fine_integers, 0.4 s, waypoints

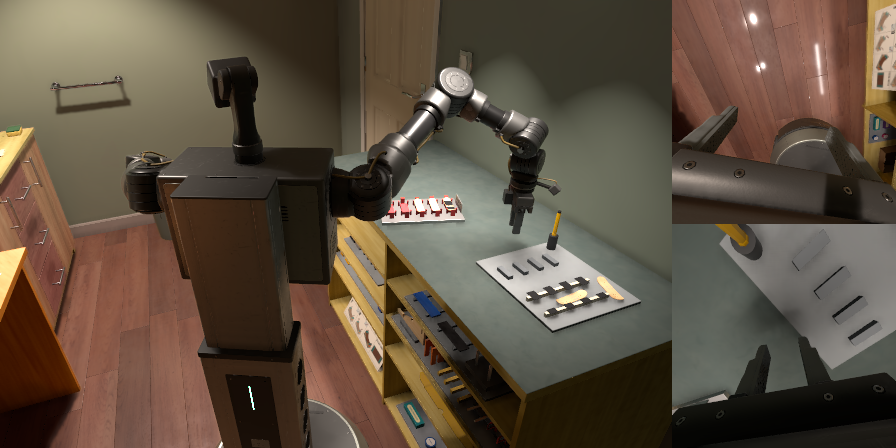R 345 -675 941, 0 1 -100, -100 3 0, 36. L 550 313 734, 0 0 -100, 0 -100 0, 110. Camera -863 -307 1650, 85 11 -51, 11 -99 -4
34533,-67474,94077,-21838,22489,48,3642,55025,31289,73389,31416,2,-19,11000

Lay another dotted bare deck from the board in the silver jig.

27158,-76109,94018,-14054,28059,4,3642,55025,31302,73401,31413,6,-16,11000
